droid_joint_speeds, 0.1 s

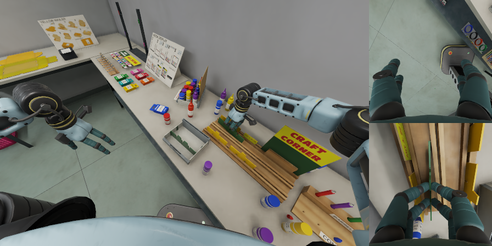R joints 91 30 -110 71 -83 71 89, 562 -181 66, 0 0 -100, -66 75 0, 0, tips 19 -7 130, 19 7 131, -19 7 131, -19 -7 131. L joints 87 107 -85 135 -88 91 -62, 299 388 181, 0 0 -100, 0 -100 0, 112, tips 19 66 131, 19 -66 131, -19 -66 131, -19 66 131. Torso joints 662. Base. Camera 128 12 596, 62 9 -78, 15 -99 0

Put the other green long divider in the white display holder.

[0.03, 0.02, 0.01, 0.02, 0.01, 0.03, 0.00, 1.00, 0.000, 0.000, 0.000, 0.000, 0.000, 0.000, 0.000, 0.000, 0.000, 0.000, 0.000, 0.000, 0.00, 0.00, 0.00, 0.00, 0.00, 0.00, 0.00, 0.00, 0.000, 0.000, 0.000, 0.000, 0.000, 0.000, 0.000, 0.000, 0.000, 0.000, 0.000, 0.000, 0.000, 0.000, 0.000, 0.00]
